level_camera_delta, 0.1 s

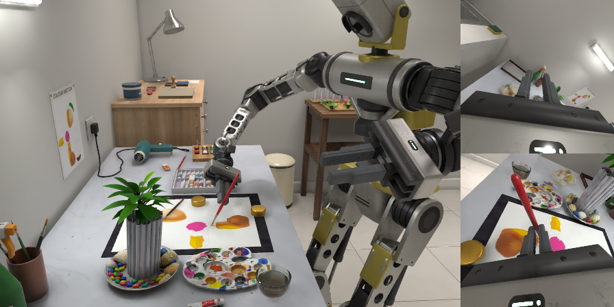R -22 494 977, 2 48 -88, -84 -47 -28, 8. L 140 186 462, -99 10 -13, -16 -47 87, 22. Base. Camera 572, 0 34 94, 100 0 0

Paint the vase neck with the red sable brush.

R491500500500500500492 L500500500 B500500500
